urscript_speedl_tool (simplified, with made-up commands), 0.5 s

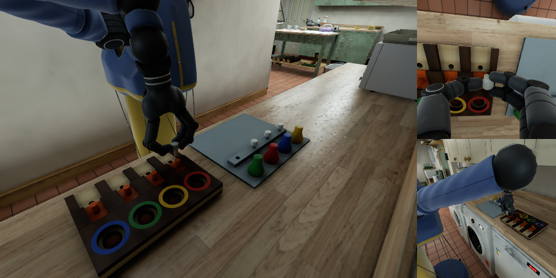R -91 327 458, 12 99 -1, 72 -8 69, 9, tips 0 -17 158, 15 14 160, -15 15 160. Camera 1310, 0 54 84, 100 -1 0

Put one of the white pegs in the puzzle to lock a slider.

speedl(in_tool([0.019, -0.025, 0.028, 0.00, 0.00, 0.00]), a=5)
rq_move(255)
set_thumb([0.000, 0.000, 0.000])
set_index([0.000, 0.000, 0.000])
set_middle([0.000, 0.000, 0.000])
